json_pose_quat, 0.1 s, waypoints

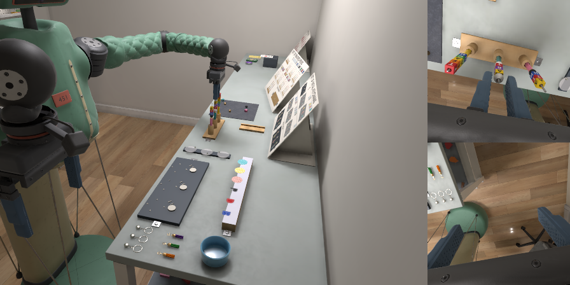R 508 -538 1191, 0 0 -100, 0 -100 0, 110. L 563 447 1032, 0 0 -100, -1 -100 0, 21. Base. Camera 834 -859 1526, -18 86 -48, 97 23 4
{"right": {"position": [0.508, -0.538, 1.191], "rotation": [0.001, -1.000, 0.000, 0.001], "gripper": 0.110}, "left": {"position": [0.563, 0.447, 1.032], "rotation": [0.001, -1.000, 0.007, 0.000], "gripper": 0.021}, "base": [0.000, 0.000, 0.000]}

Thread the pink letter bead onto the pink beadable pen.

{"right": {"position": [0.508, -0.539, 1.191]}, "left": {"position": [0.567, 0.458, 1.048], "rotation": [0.005, -1.000, 0.008, -0.001]}}
